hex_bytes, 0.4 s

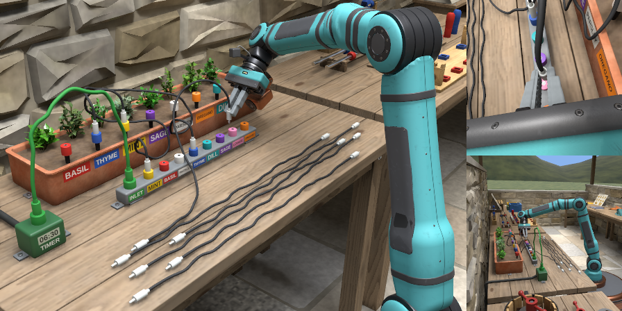R -1 622 1464, -45 70 -55, -78 0 63, 10. Camera 1527, 0 46 89, 100 -1 0

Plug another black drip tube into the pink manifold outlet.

75579984E7FC8287FDFF3
